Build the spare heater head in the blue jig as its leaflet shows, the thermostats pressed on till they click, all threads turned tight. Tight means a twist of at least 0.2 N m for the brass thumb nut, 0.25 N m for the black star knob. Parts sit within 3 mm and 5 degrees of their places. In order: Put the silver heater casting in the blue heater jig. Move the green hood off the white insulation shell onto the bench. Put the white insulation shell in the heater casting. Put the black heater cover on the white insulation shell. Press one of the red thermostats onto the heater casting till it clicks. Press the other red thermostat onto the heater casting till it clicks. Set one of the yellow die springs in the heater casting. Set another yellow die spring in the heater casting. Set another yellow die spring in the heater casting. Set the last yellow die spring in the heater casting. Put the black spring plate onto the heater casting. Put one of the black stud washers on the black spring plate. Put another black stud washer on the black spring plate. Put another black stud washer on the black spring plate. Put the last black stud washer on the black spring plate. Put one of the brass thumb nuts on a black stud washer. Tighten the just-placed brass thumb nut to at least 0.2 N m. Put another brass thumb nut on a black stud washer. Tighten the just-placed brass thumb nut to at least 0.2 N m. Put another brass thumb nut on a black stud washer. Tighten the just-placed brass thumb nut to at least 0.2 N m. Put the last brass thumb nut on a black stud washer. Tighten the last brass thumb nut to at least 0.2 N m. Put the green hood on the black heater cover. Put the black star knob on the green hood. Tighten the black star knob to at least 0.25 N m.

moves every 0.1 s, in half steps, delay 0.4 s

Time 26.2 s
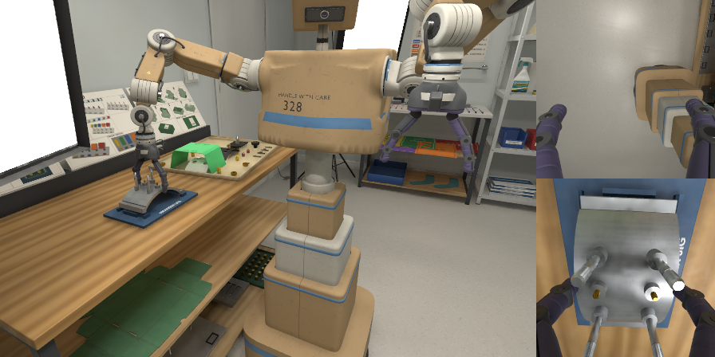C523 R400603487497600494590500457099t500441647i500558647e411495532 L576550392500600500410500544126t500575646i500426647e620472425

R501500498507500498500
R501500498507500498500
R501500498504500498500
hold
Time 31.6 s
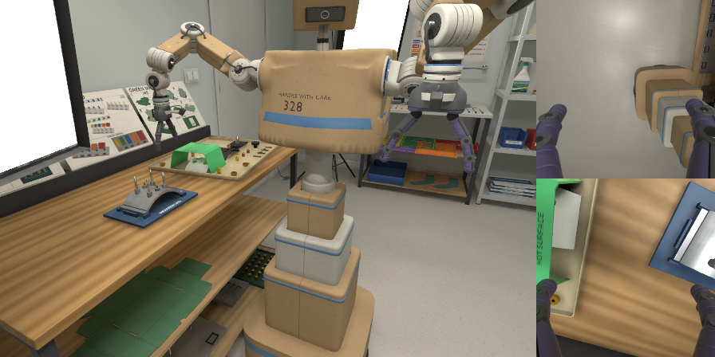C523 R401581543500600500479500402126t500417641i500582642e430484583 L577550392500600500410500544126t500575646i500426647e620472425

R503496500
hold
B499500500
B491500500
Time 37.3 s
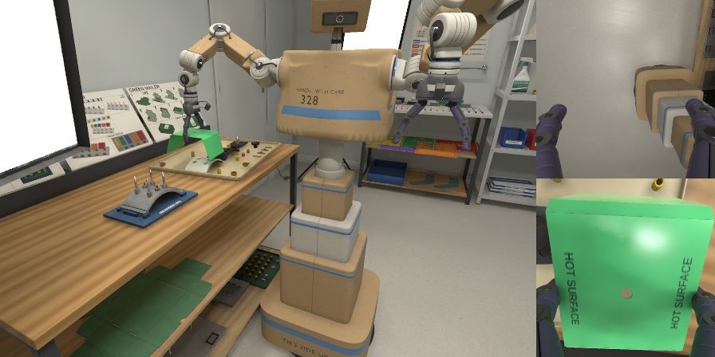C523 R416575580499600500476500403126t500427646i500572646e450482616 L595550425500600500410500543126t500575646i500426647e637472459

R436484472500426500500
R438492473502426501500
R439496475500426503500
R438496473500424503500
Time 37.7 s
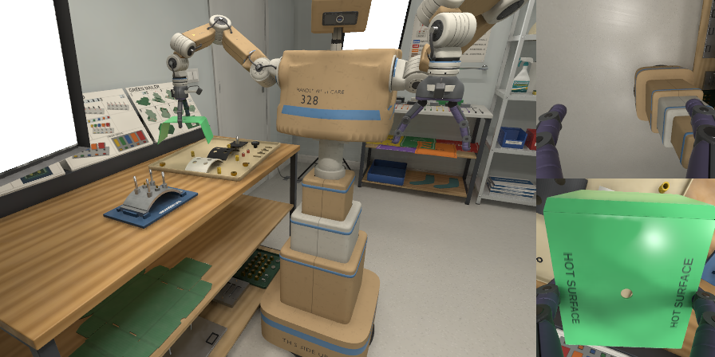C523 R405566575500600500516500401126t500427646i500572646e447477607 L594550425500600500410500543126t500575646i500426647e637472459

R441494476499428502500
R442494477499432502500
R458494483500448503500
R471494488500464503500
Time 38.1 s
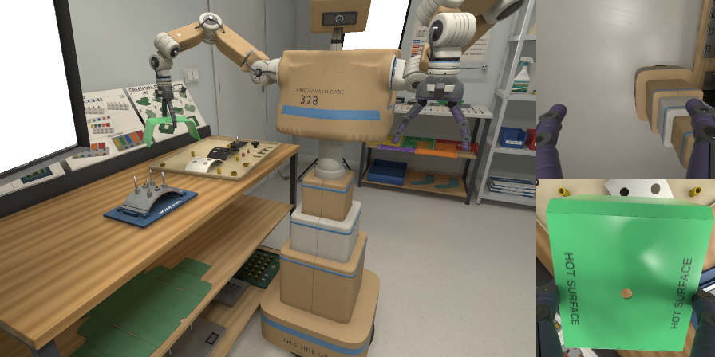C523 R390566569500600500569500428126t500427646i500572646e440477594 L595550425500600500410500543126t500575646i500426647e638472459

R486492495500480503500
hold
R504494501499500502500
hold
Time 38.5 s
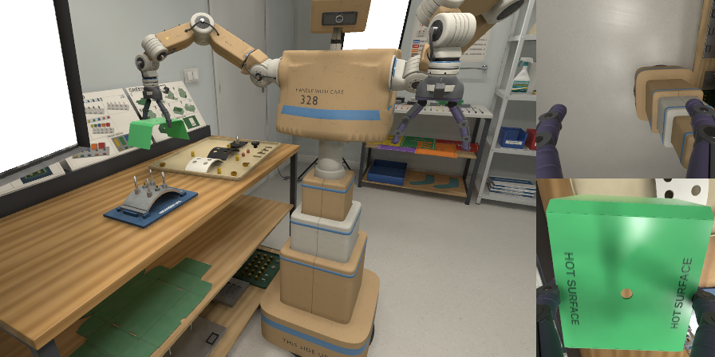C523 R381566565501600500590500456126t500427646i500572646e436478582 L594550425500600500410500543126t500575646i500426647e638472459

hold
hold
B503500500
B509500500
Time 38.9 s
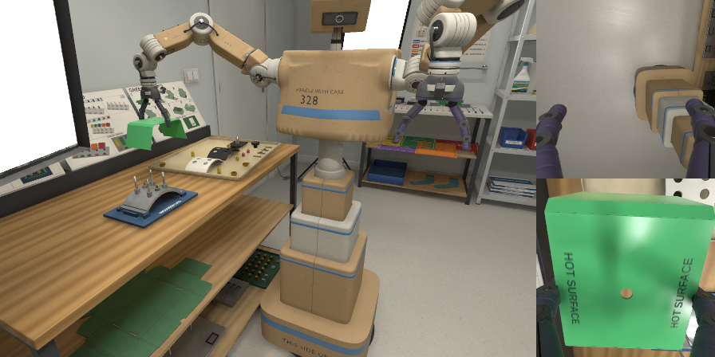C523 R381566565500600500590500456126t500427646i500572646e436478582 L595550425500600500410500543126t500575646i500426647e638472459

B517500500
B524500500
B531501501
B535501501
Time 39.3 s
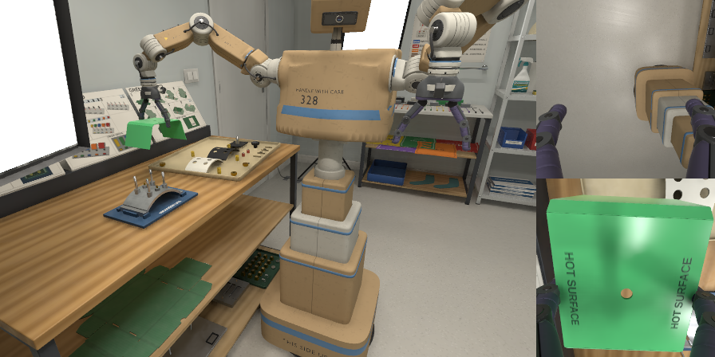C523 R380566563500600500590500456126t500427646i500572646e435478580 L594550423500600500410500543126t500575646i500426647e637472457

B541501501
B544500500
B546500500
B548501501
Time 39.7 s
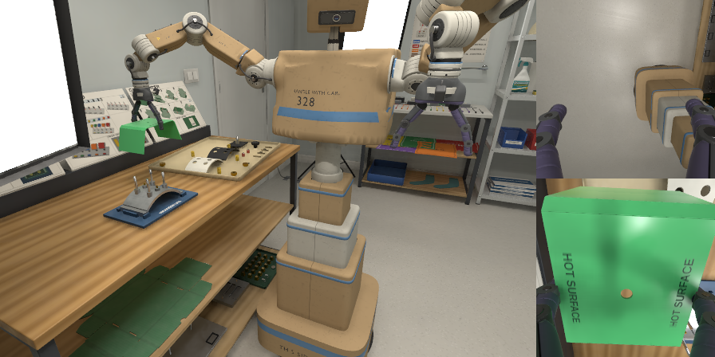C523 R374566551500600500590500456126t500427646i500572646e430478569 L588550411500600500410500543126t500575646i500426647e632472446

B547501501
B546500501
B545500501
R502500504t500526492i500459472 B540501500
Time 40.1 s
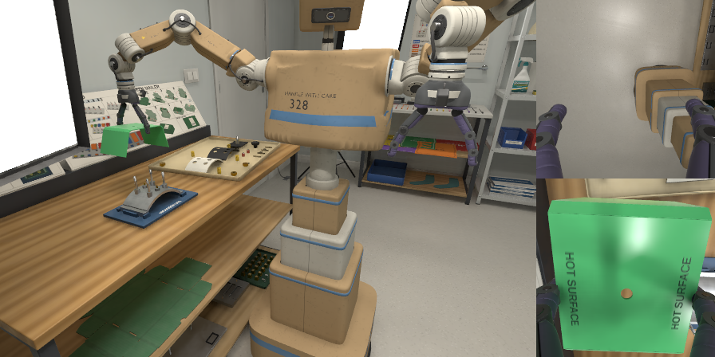C523 R367566535500600500590500457126t500427646i500572646e422478552 L581550396500600500410500543126t500575646i500426647e624472430

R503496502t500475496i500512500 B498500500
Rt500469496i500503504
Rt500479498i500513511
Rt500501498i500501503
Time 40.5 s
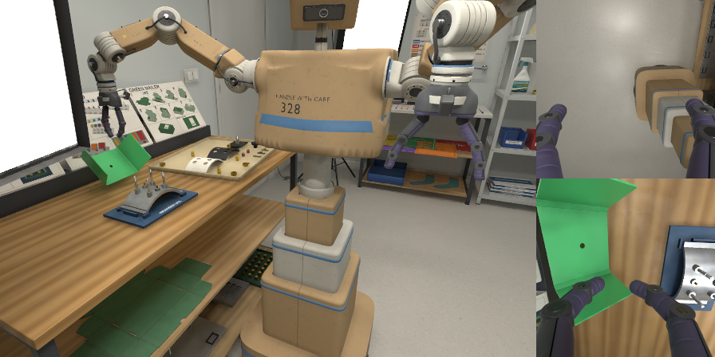C523 R359566517500600500590500457002t500478648i500496637e414478536 L573551378500600501410500543126t500575646i500426647e617472413

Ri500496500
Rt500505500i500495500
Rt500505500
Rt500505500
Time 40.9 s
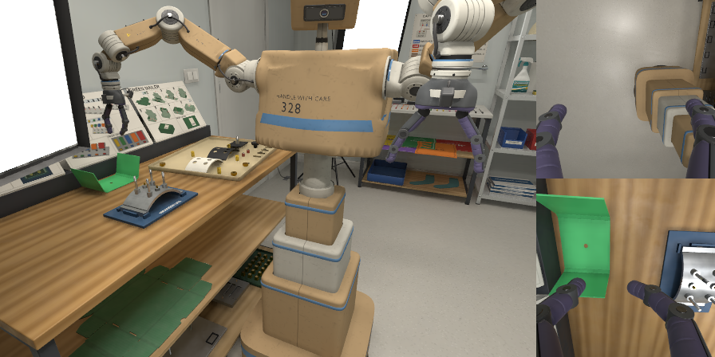C523 R363565526499600498590500457041t500451646i500509647e417478541 L578549387499600499410500543126t500575646i500426647e620472418

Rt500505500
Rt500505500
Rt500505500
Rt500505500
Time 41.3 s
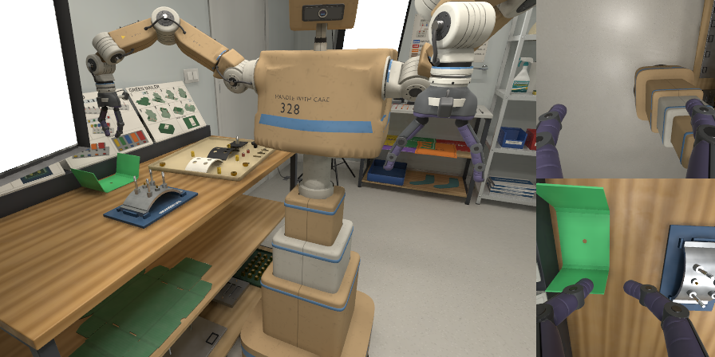C523 R361566522500600500590500457030t500458646i500505647e416478540 L576550383500600500410500543126t500575646i500426647e619472417

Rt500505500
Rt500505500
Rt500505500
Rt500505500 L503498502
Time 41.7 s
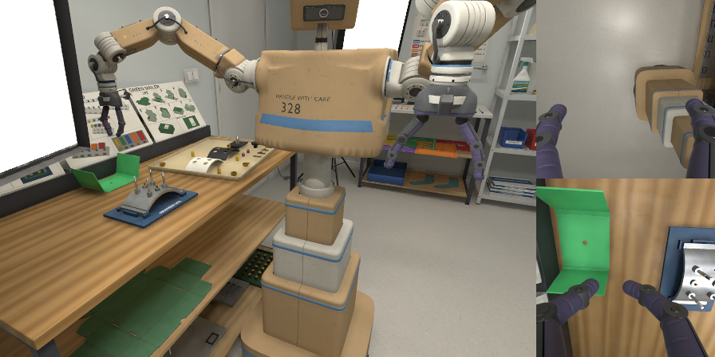C523 R361566522500600500590500457024t500464646i500504646e416478539 L576551383500600501410500543126t500575646i500426647e618472417

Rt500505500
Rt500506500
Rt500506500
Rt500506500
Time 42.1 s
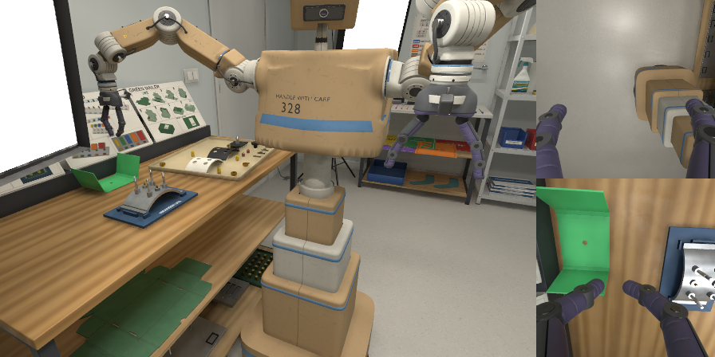C523 R361566522500600500590500457017t500471646i500504646e416478539 L576550384500600500410500543126t500575646i500426647e619472417

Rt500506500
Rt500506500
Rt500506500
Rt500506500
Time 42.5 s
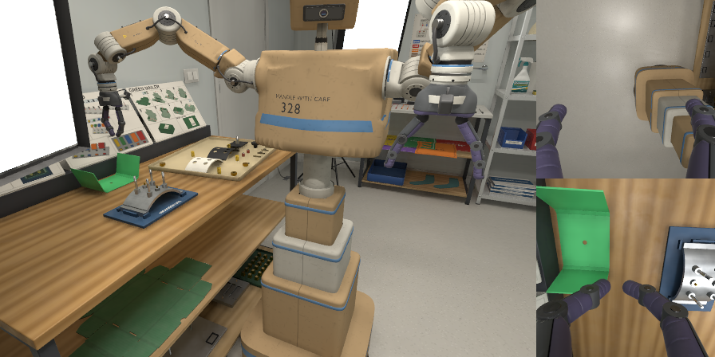C523 R361566522500600500590500457010t500478646i500504646e416478539 L576550384500600500410500543126t500575646i500426647e619472417

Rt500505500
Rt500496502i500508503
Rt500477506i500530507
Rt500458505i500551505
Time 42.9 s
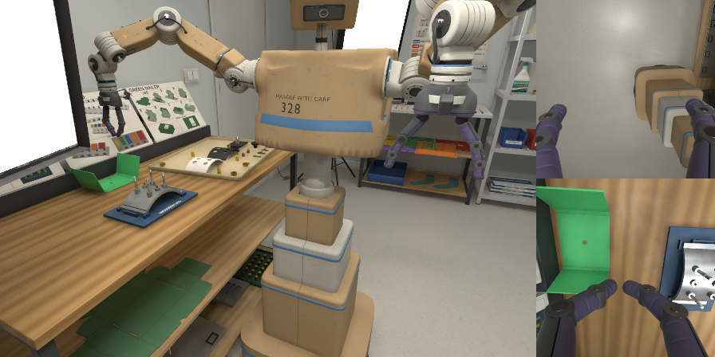C523 R361566522500600500590500457002t500485646i500504646e416478539 L576550384500600500410500543126t500575646i500426647e619472417

Rt500456501i500560498
Rt500466496i500543494
Rt500478494i500525493
Rt500487496
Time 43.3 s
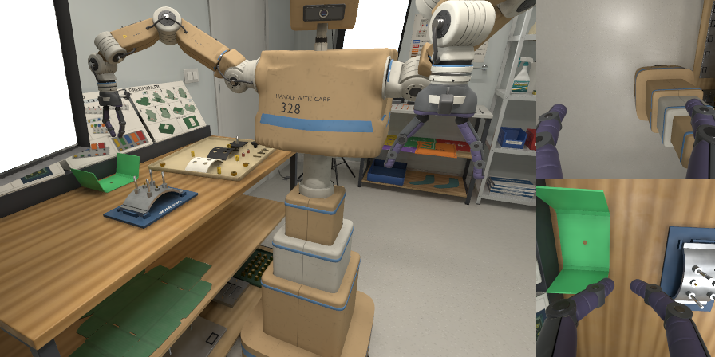C523 R361566522500600500590500457048t500465652i500529653e416478539 L576550384500600500410500543126t500575646i500426647e619472417

Rt500492497
hold
R506496502t500504500i500496500
R521502506500498500500t500506500i500495500
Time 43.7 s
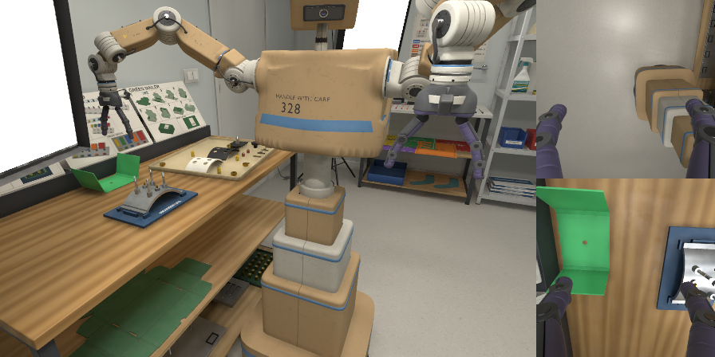C523 R361566522500600500590500457126t500426647i500573647e416478539 L576550384500600500410500543126t500575646i500426647e619472417

R540510513i500495500
R572520521500496500500t500504500i500497500
R592528526500494500500t500507502i500489503
R607534530500492500500t500501500i500499500
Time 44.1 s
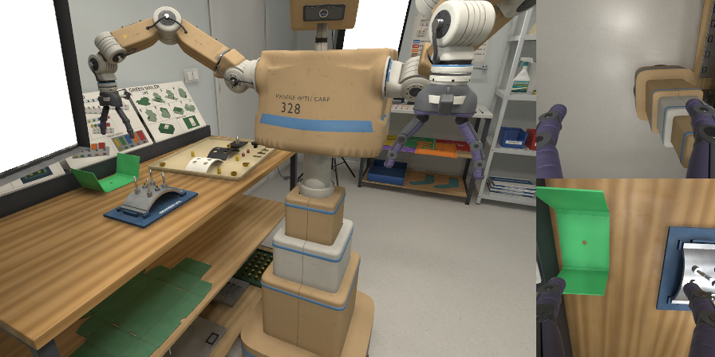C523 R364566523500600500591500458123t500430646i500569647e417478541 L576550384500600500410500543126t500575646i500426647e619472417

R609534531501492498500t500506501i500488502
R607534530501492498500t500498498i500504498
R603532529501492498500t500498499
R585524523500494497500e526492529
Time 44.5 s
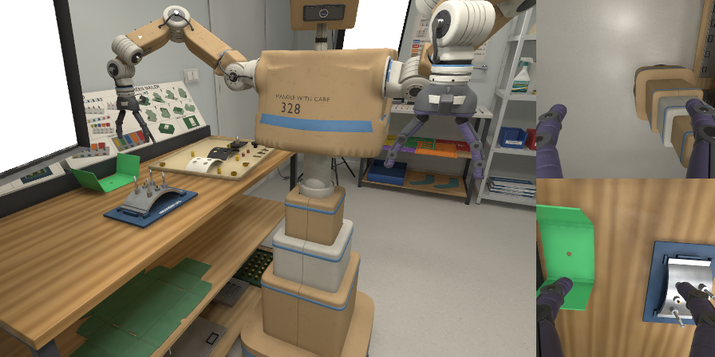C523 R380572527499600500592501461111t500435647i500563648e423476556 L576550384500600500410500543126t500575646i500426647e619472417

R562518517500496497500
R533508509
R514502505
hold
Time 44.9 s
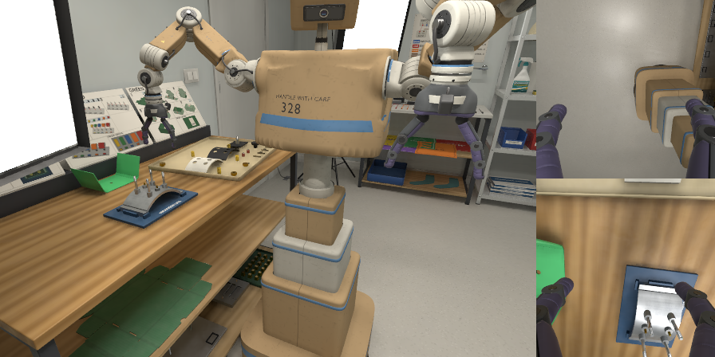C523 R400579533499600500594501466115t500433646i500565647e430475566 L576550384500600500410500543126t500575646i500426647e619472417

hold
hold
B493500500
B481500500
B466500499
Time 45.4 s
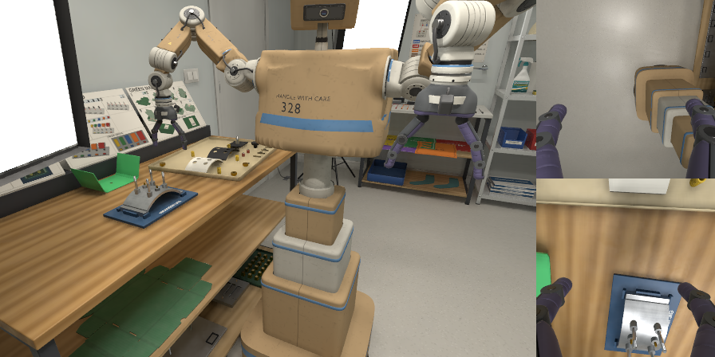C523 R404581534500600500594500466117t500433646i500566647e431474568 L576550384500600500410500543126t500575646i500426647e619472417

B453500499
B444500499
B439500499
B438500499
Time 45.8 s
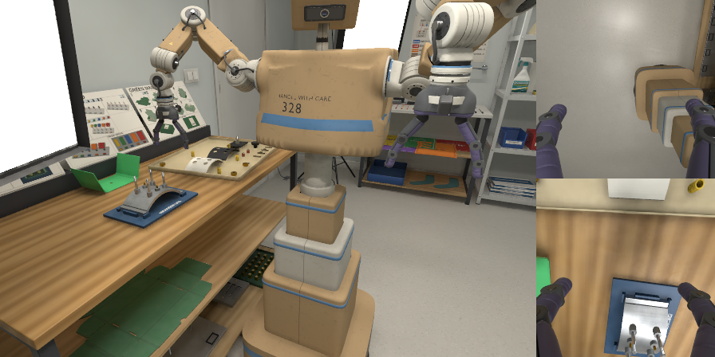C523 R408581543500600500594500466117t500433646i500566647e435474575 L580550392500600501410500543126t500575646i500426647e622472424

B441500499
B448500499
B460500499
B474499499
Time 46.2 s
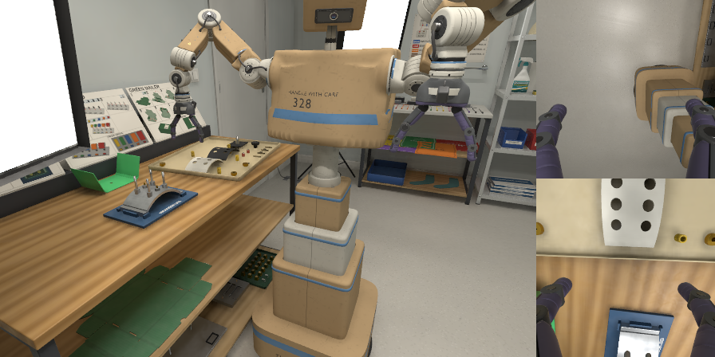C523 R418581563500600500594500466117t500433646i500566647e445474596 L589550412500600500410500543126t500575646i500426647e632472445

hold
hold
hold
hold
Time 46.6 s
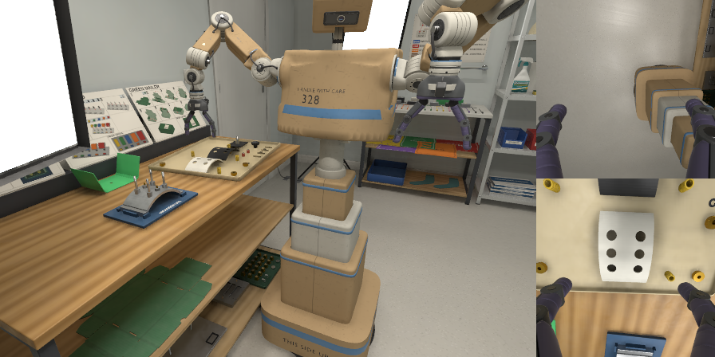C523 R425580580500600500594500466117t500433646i500566647e452474612 L596550428500600500410500543126t500575646i500426647e639472461

hold
hold
hold
hold
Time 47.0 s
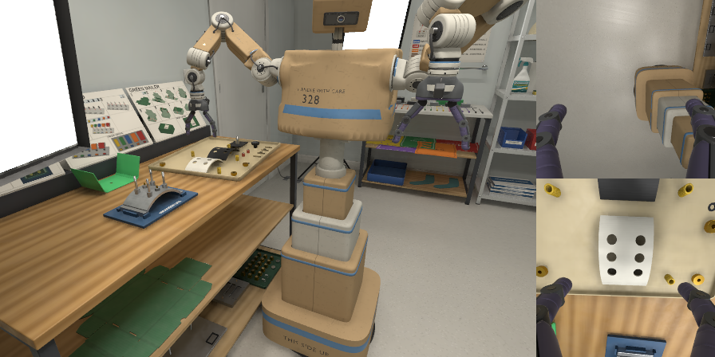C523 R425581579500600500594500466117t500433646i500566647e452474613 L596551428500600501410500543126t500575646i500426647e639472461

R502518501
R502538501
R502558501
R502568501
